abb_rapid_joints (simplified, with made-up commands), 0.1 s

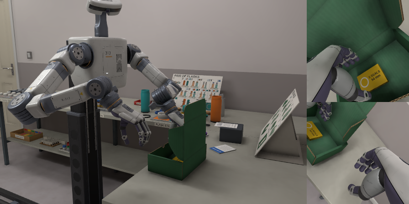R joints 14 55 -6 108 64 -69 -6, 529 -353 963, 5 2 -100, 90 43 5, 40, tips 15 19 124, 21 75 125, 4 74 125, -13 75 122, -27 76 110. L joints 56 0 -73 77 18 -83 70, 582 -106 885, 0 0 -100, -100 0 0, 77, tips 15 0 124, 21 -92 126, 4 -91 126, -12 -91 122, -28 -91 108. Torso joints 743. Base. Camera 1060 -1052 1280, -53 82 -20, 84 55 0
T_ROB_R: MoveAbsJ [14.3,55.1,-6.4,108.4,63.6,-69.0,-5.6], v10, fine, tool0;
T_ROB_R: g_MoveTo 40.0;
T_ROB_R: Set_thumb [15.0,19.3,124.0];
T_ROB_R: Set_index [20.6,74.5,125.2];
T_ROB_R: Set_middle [3.7,74.2,125.3];
T_ROB_R: Set_ring [-12.6,74.9,121.6];
T_ROB_R: Set_little [-27.1,76.3,109.6];
T_ROB_L: MoveAbsJ [55.5,-0.2,-72.9,77.4,17.8,-83.5,70.1], v10, fine, tool0;
T_ROB_L: g_MoveTo 76.9;
T_ROB_L: Set_thumb [14.7,0.3,124.3];
T_ROB_L: Set_index [21.0,-91.7,125.8];
T_ROB_L: Set_middle [3.9,-91.5,125.7];
T_ROB_L: Set_ring [-12.3,-91.3,122.0];
T_ROB_L: Set_little [-27.8,-91.3,108.3];
Set_torso [743.2];
Set_base [0.0,0.0,0.0];

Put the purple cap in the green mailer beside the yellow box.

T_ROB_R: MoveAbsJ [14.2,55.1,-6.4,108.5,63.6,-69.0,-5.5], v10, fine, tool0;
T_ROB_R: g_MoveTo 40.4;
T_ROB_R: Set_thumb [15.0,19.3,124.1];
T_ROB_R: Set_index [20.6,74.3,125.2];
T_ROB_R: Set_middle [3.9,74.2,125.5];
T_ROB_R: Set_little [-27.2,76.5,109.5];
T_ROB_L: MoveAbsJ [56.2,3.1,-72.8,88.4,19.4,-91.4,72.3], v500, fine, tool0;
T_ROB_L: g_MoveTo 79.0;
T_ROB_L: Set_thumb [15.3,0.2,124.3];
T_ROB_L: Set_index [21.0,-94.0,125.7];
T_ROB_L: Set_middle [4.0,-93.0,125.6];
T_ROB_L: Set_ring [-12.2,-93.9,121.8];
T_ROB_L: Set_little [-27.6,-95.0,107.1];
